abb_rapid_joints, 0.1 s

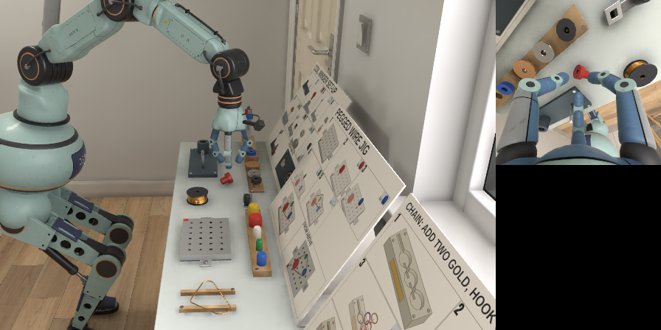R joints 32 42 66 7 63 121, 511 -331 828, 0 0 -100, -92 -40 0, 34, tips 0 -25 146, 22 12 146, -22 13 147. Torso joints 156. Base. Camera 482 -1576 1357, 6 91 -40, 100 -5 2
MoveAbsJ [32.3,42.0,65.9,6.8,62.8,121.5], vmax, fine, tool0;
g_MoveTo 34.0;
Set_thumb [0.0,-25.1,146.5];
Set_index [22.0,12.1,146.2];
Set_middle [-21.5,12.5,146.7];
Set_torso [156.3];
Set_base [0.0,0.0,0.0];

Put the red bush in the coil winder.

MoveAbsJ [32.4,42.3,66.2,6.9,62.3,121.3], vmax, fine, tool0;
g_MoveTo 33.7;
Set_thumb [0.0,-24.7,146.4];
Set_index [22.1,12.1,146.2];
Set_middle [-22.2,12.4,146.7];
Set_base [0.1,0.1,0.0];
